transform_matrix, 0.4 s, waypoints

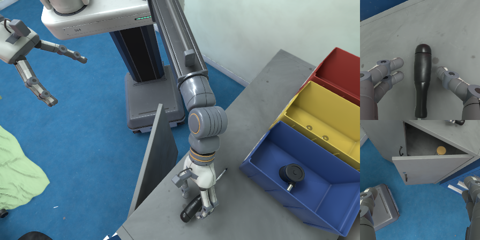R 527 -87 1125, 32 47 -83, 91 -40 12, 126, tips 0 -75 146, 12 74 147, -12 74 147. L 874 177 946, 63 -25 -74, -73 -52 -44, 48, tips 0 33 146, 12 -32 147, -12 -32 147. Camera 859 177 1472, -41 1 -91, 18 98 -7
right matrix: 0.274 0.908 0.316 0.527 0.789 -0.400 0.465 -0.087 0.549 0.122 -0.827 1.125; gripper: 0.126; thumb: 0.000 -0.075 0.146; index: 0.012 0.074 0.147; middle: -0.012 0.074 0.147
left matrix: 0.273 -0.729 0.627 0.874 -0.817 -0.520 -0.249 0.177 0.508 -0.444 -0.738 0.946; gripper: 0.048; thumb: 0.000 0.033 0.146; index: 0.012 -0.032 0.147; middle: -0.012 -0.032 0.147

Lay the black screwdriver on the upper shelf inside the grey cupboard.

right matrix: 0.274 0.908 0.317 0.527 0.789 -0.400 0.466 -0.086 0.550 0.123 -0.826 1.126
left matrix: 0.277 -0.729 0.625 0.880 -0.815 -0.523 -0.250 0.174 0.510 -0.440 -0.739 0.930; gripper: 0.033; thumb: 0.000 0.024 0.146; index: 0.012 -0.025 0.147; middle: -0.012 -0.025 0.147
